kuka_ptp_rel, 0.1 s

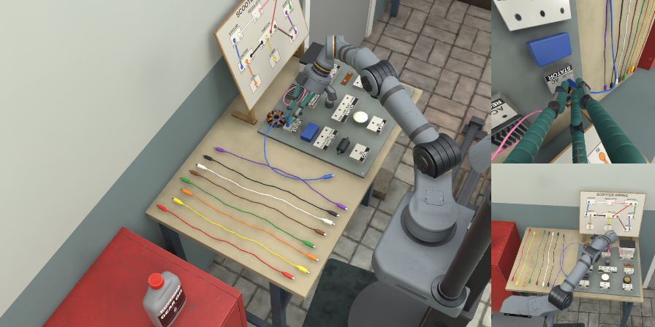R joints 70 -40 70 43 12 88 -98, 634 -243 55, 26 53 -81, -54 77 34, 19. Torso joints 772. Base. Camera 2 911 1653, 34 -46 -82, -85 -52 -6

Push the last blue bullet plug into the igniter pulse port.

PTP_REL {A1 0.09, A2 0.38, A3 -0.75, A4 0.13, A5 -0.56, A6 0.96, A7 -0.35}
